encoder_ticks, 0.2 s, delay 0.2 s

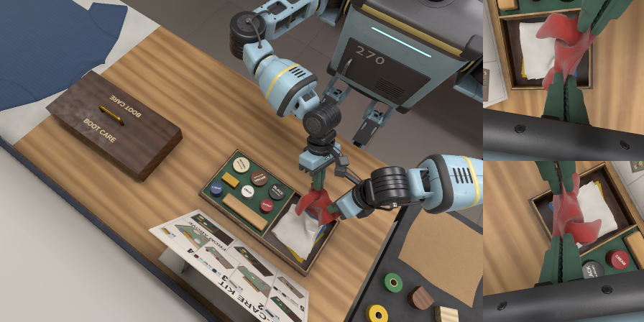R joints 107 22 -91 98 -106 60 7, 532 25 180, 31 41 -86, 93 -33 18, 2. L joints 120 26 -107 84 105 -65 -56, 567 90 183, 10 -24 -97, -93 33 -18, 3. Torso joints 465. Base. Camera 924 -26 969, -37 -19 -91, -56 82 6
3261,2300,1011,3161,841,2734,2122,2,3417,2344,829,3003,3241,1313,1410,3,465,0,0,2048

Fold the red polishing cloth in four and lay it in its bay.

3254,2246,1028,2957,949,2712,1755,0,3419,2335,805,2956,3192,1396,1554,6,464,0,0,2048
